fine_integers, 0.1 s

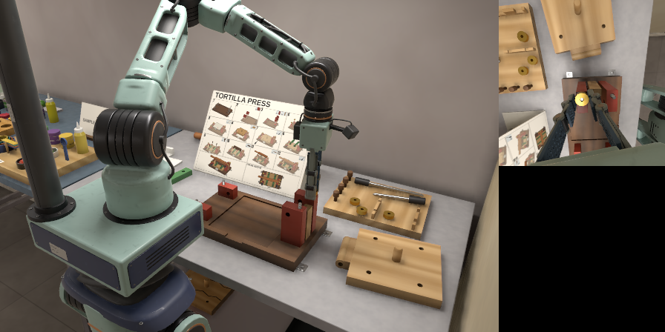R 365 -234 1005, 0 -1 -100, -97 -22 0, 28. Base. Camera -441 -556 1500, 75 47 -45, 53 -85 0
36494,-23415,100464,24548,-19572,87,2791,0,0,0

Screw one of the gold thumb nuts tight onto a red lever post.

36395,-23416,100464,25870,-17789,89,3811,-1,-6,1
